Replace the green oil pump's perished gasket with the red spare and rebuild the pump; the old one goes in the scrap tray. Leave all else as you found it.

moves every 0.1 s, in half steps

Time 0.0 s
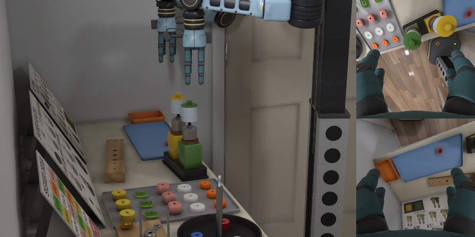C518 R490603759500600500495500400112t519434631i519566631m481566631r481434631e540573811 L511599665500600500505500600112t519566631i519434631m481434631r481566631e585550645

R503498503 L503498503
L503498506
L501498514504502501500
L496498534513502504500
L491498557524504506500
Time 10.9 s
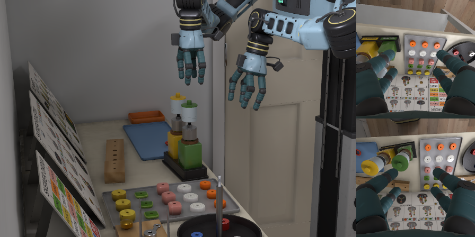C518 R508597653500600500522500403055t519464631i519536631m481536631r481464631e528570722 L544613644475596490535499406067t519542631i519458631m481458631r481541632e596557585

R500498508e482498505 L499516507e499520501
R500496506e476498505 L502526504e500528500
Re475500504 L501534501e500536500
Re473502502 L503542500e500542500
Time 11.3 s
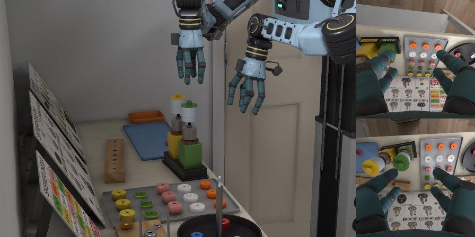C518 R508597653500600500522500403055t519464631i519536631m481536631r481464631e525570723 L544617645475596490535499406067t519542631i519458631m481458631r481541632e596560585

Re472502504 L501546501e500548500
Re472502504 L502552504e500552500
Re473500502 L502554504e500554500
Re476502502 L502558504e500556500
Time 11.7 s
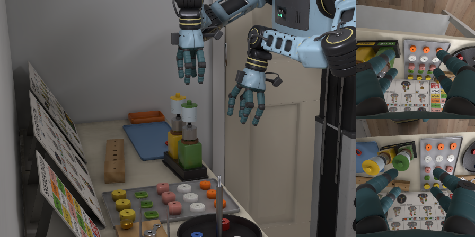C518 R508597653500600500522500403055t519464631i519536631m481536631r481464631e521570723 L544625645475596490535499406067t519542631i519458631m481458631r481541632e596568585

Re477502501 L501558501e500556500
Re482504499 L501556501e500558500
R503500503e484506499 L501554501e500556500
Re489506498 L502548504e499554499
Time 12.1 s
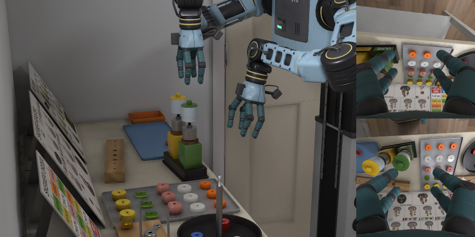C518 R508597653500600500522500403055t519464631i519536631m481536631r481464631e518571724 L544634645475596490535499406067t519542631i519458631m481458631r481541632e596577585

Re490506499 L502544504e499548499
Re493504499 L502536504e499540499
R500500503e494502497 L501530501e500532500
L501522501e500522500
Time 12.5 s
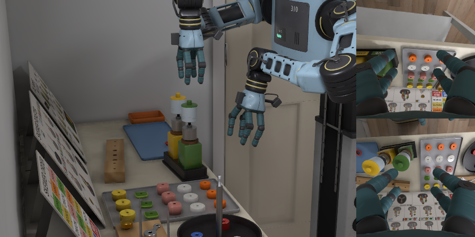C518 R508597653500600500522500403055t519464631i519536631m481536631r481464631e517572723 L544640645475596490535499406067t519542631i519458631m481458631r481541632e596583585

hold
hold
hold
hold
L496502516499500507500
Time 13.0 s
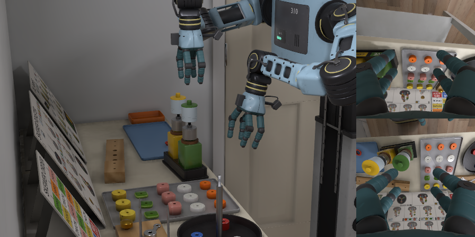C518 R508597653500600500522500403055t519464631i519536631m481536631r481464631e516572723 L544641645475596490535499406067t519542631i519458631m481458631r481541632e596585585

L491504530496500516500
L485510546490500529500
R502500507500504500500 L480512557487500540500
R501500514500520500500e493498513 L477512566485500549500
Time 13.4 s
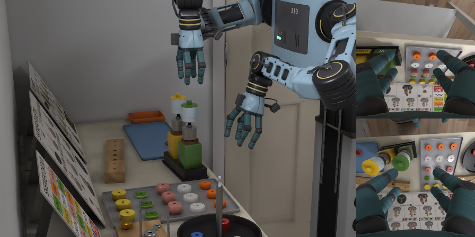C518 R508597653500600500522500402055t519464631i519536631m481536631r481464631e516572723 L541642650464592486535499406067t519542631i519458631m481458631r481541632e592589588

R500500527500540500500e484490526 L476512570484502553500
R497502535500568500500e475476545 L476512573484502553500
R499504543500590500500e470460556 L474510572482502552500
R496508545500604500500e470452565 L477510566482500552500
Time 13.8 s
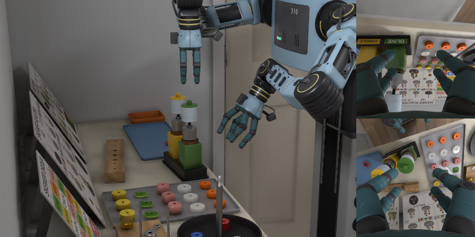C518 R507598657499600500494500400055t519464631i519536631m481536631r481464631e513569729 L537644660442578478535499406067t519542631i519458631m481458631r481541632e583598598

R498512547499606499500e471442563 L481508556482500554500
R497514544500594497500e478444562 L486508547482500554500
R499514537500576497500e485454549 L489506539482502557500
R501508525500550497500e491474530 L491506536481502556500e491542557
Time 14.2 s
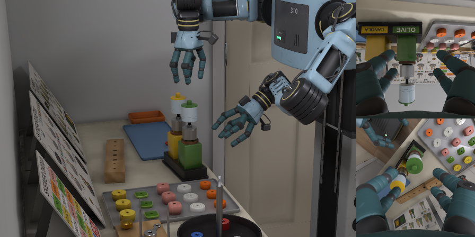C518 R506599664499600500446500416055t519464631i519536631m481536631r481464631e509561738 L533645667423557471535499406067t519542631i519458631m481458631r481541632e578604608

R501506514 L490506534481502556500e508552553
L490506534483500550500e519556553
L490504534486500544500e523550549
L494502524490502532500e518534533
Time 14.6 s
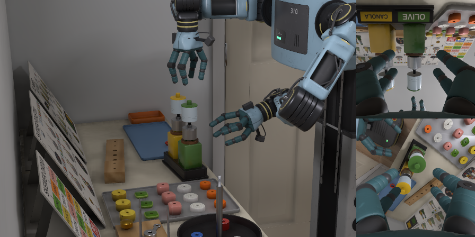C518 R506600665500600500436500423055t519464631i519536631m481536631r481464631e509560740 L530646672411531467535500406067t519542631i519458631m481458631r481541632e579612616

L498502514
hold
hold
hold
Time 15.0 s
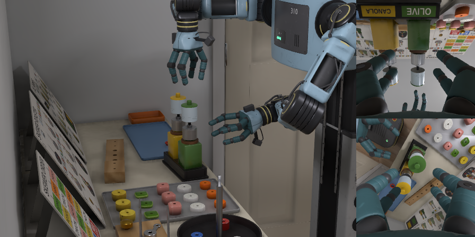C518 R506600665500600500436500423055t519464631i519536631m481536631r481464631e509560740 L530646674408523467534500406067t519542631i519458631m481458631r481541632e580614619

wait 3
R503498503
R504498504
L501500499
hold
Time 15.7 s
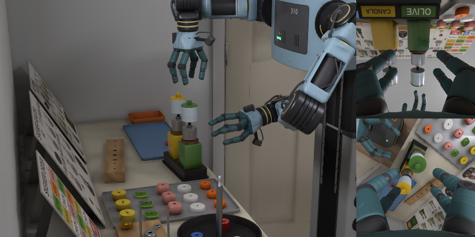C518 R506600665500600500436500423055t519464631i519536631m481536631r481464631e509560740 L530646674408523467534500406067t519542631i519458631m481458631r481541632e580614618

hold
R503498500
L501498501
hold
R503506500 L497504500
R503518500 L488514495500498500500e517510499
R503538497 L478530488e531518496
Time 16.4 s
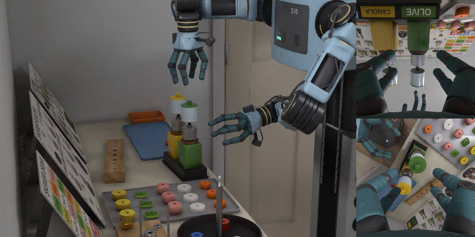C518 R507601665500600500436500423055t519464631i519536631m481536631r481464631e509560740 L530646673408523467534500406067t519542631i519458631m481458631r481541632e581614618

R504556493 L468544481e541522497
R504570493500498500500 L458546478499498501500e530516497
R504578493 L450542475
R503578497 L442534474
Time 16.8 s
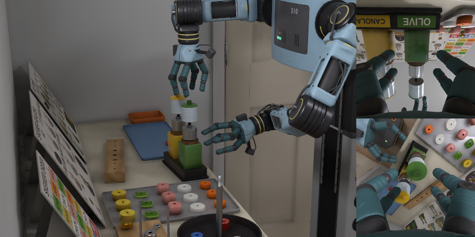C518 R507610664500600500436500423055t519464631i519536631m481536631r481464631e509565740 L523653670409522465536500407067t519542631i519458631m481458631r481541632e586617618

R503576500 L438526475
R501568501 L440518477
R504556501 L448514482501500499500
R501540501 L461510486
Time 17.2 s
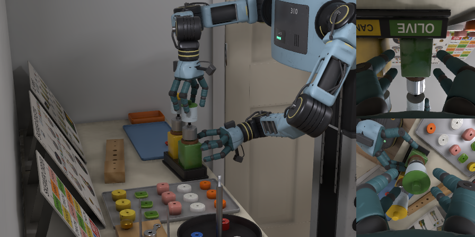C518 R507622664500600500437500423055t519464631i519536631m481536631r481464631e509570740 L514657666409522465536500407067t519542631i519458631m481458631r481541632e584616618

hold
hold
hold
hold
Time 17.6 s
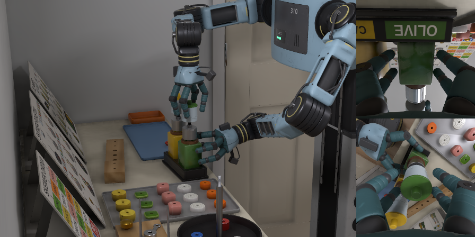C518 R507625664500600500437500422055t519464631i519536631m481536631r481464631e509571740 L511657665409523465536500407067t519542631i519458631m481458631r481541632e584616618

hold
Rt500512500i500488500m500488500r500512500 Lt500488500i500511500m500511500r500489500
R503500500
Rt500512500i500488500m500488500r500512500 Lt500497499i500505499m500505499r500495499
Ri500494500m500494500r500506500 Lt500489498i500519496m500519496r500481496
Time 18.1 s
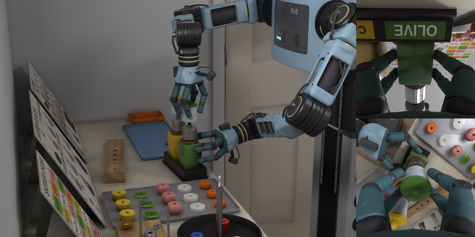C518 R507625664500600500437500423033t519476631i519525631m481525631r481475631e509571740 L511657665409523465536500407053t519534631i519465632m481465632r481534632e584616618

Rt500509497i500487496m500486496r500513496 Lt500476493i500537487m500537487r500464487
Rt500519493i500472488m500471488r500529488 Lt500469489i500546479m500546479r500454479
Rt500528486i500459476m500459476r500541476 L503500500i500545480m500545480
R501498501t500528485i500459474m500458473r500541474 Lt500471490r500456480
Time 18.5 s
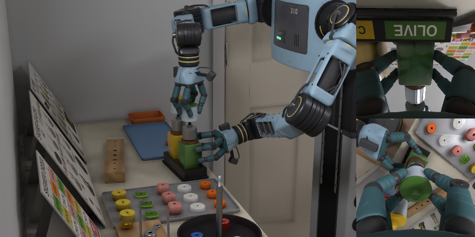C518 R507625664500600500437500423023t519481630i519520630m481520631r481480630e509572740 L511657665409523465536500407049t519532630i519467631m481467631r481532631e584616618

Rt499527486 Lt500472491i500543481m500543481r500458481
Rt499526487 Lt500473491i500543482m500542482r500458482
R501496501t499525487 Lt500474492i500542483m500542483r500459483
R503490500
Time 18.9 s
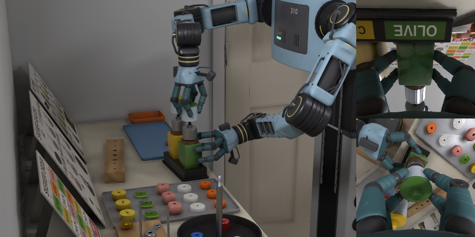C518 R507625664500600500437500423021t520482629i519520630m481520630r481481630e509571740 L511658665409523465536500407049t519532630i519467631m481467631r481532631e584616618

R503486500
R503482500 Li500541483m500541483r500460483
R501472501
R503466503
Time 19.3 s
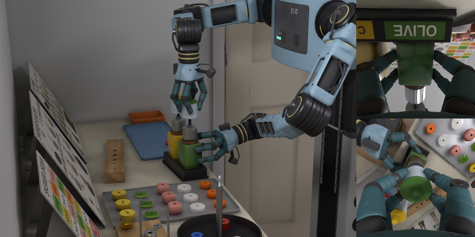C518 R507622664500600500437500422021t520482629i519520630m481520630r481481630e509571740 L511658665409522465536500407049t519532630i519467631m481467631r481532631e584616618

R502452504
R500434506
R494422516500498500500e495458509
R481420535500494500500e491456527
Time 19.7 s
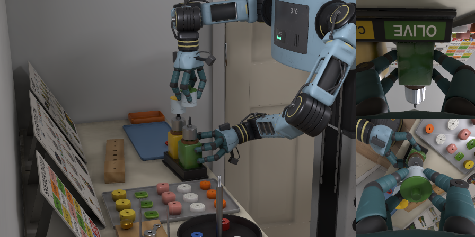C518 R506614664500600500437500422021t520482629i519520630m481520630r481481630e509567740 L511658665409523465536500407049t519532630i519467631m481467631r481532631e584616618

R467434559500486500500e488466551
R451456588500478500500
R436476610501470501500
R428488624501464501500
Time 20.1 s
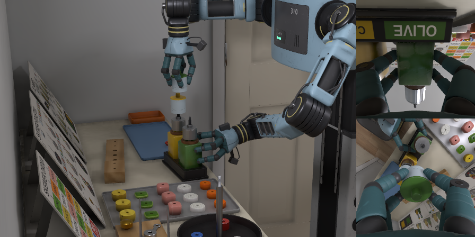C518 R498605677500600499447499416021t520482629i519520630m481520630r481481630e507563751 L511658665409523465536500407049t519532630i519467631m481467631r481532631e584616618

R426496630503460500500
R424498634503458500500
R426504630503460500500
R431512621501464501500
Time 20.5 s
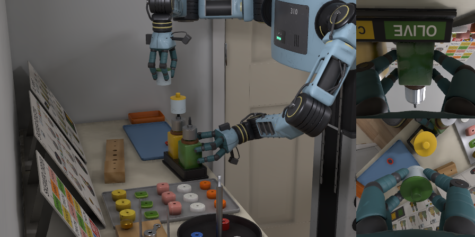C518 R488605694500600499463499407021t520482629i519519630m481520630r481481630e507564767 L511658665409523465536500407049t519532630i519467631m481467631r481532631e584616618

R443532603501472501500e517510573
R458560578e516520556
R474590552501490499500t498524488i501460474m501459473r501540474e513528536
R485618527
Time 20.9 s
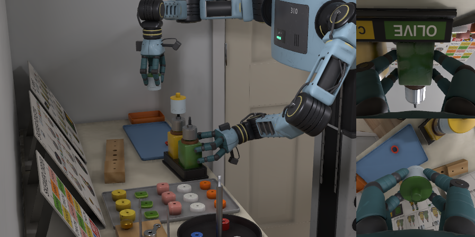C518 R479615709500600500475500403021t520482629i519519630m481520630r481481630e510566778 L511658665409523465536500407049t519532630i519467631m481467631r481532631e584615618

R495638512
R499648504
R503652503
R504652501
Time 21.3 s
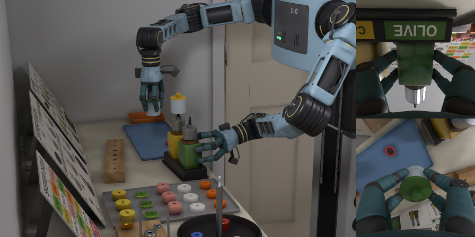C518 R478637710501600500476500403021t519482629i519519630m481520630r481481630e511574778 L511658665409523465536500407049t519532630i519467631m481467631r481532631e584615618

R506644500e508552486
R504632498e508546483
R503614500i501460474m501459473r501540474
R503592500i501460474m501459473r501540474
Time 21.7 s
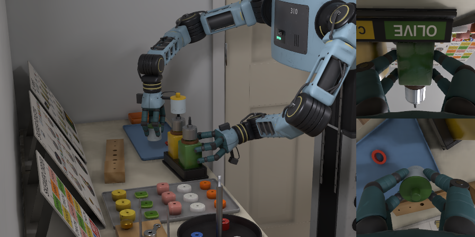C518 R478655710501600500476500403021t519482629i519519630m481520630r481481630e512582776 L511658665409523465536500407049t519532630i519467631m481467631r481532631e584616618

R503568500i501460474m501459473r501540474
R504550498t498524489i501460474m501459473r501540474
R504536498i501460474m501459473r501540474
R503528500i501460474m501459473r501540474
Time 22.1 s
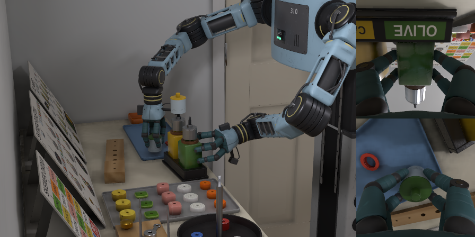C518 R479666710501600500476500403021t519482629i519519630m481520630r481481630e513586774 L511658665409523465536500407049t519532630i519467631m481467631r481532631e584616618

R501520499i501460474m501459473r501540474
Ri501460474m501459473r501540474
Ri501460474m501459473r501540474
R503500500i502460474m501459473r502540474
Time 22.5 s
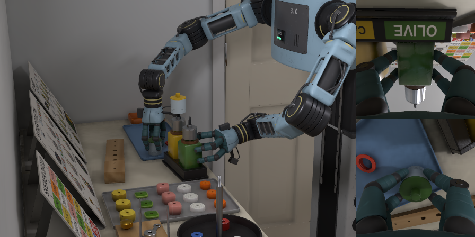C518 R478668709500600500476500403021t519482629i519519630m481520630r481481630e513587773 L511658665409523465536500407049t519532630i519467631m481467631r481532631e584616618

Ri502460474m502459473r502540474
Ri502460474m502459473r502540474
Ri502460474m502459473r502540474
Rt499513495i501477490m501477489r501523490
Rt500499500i500501500m500500499r500499500
Rt500498500i500502500m500502500r500498500
Rt500496500i500504500m500504500r500496500
Rt499491500i500509500m500509500r500491500
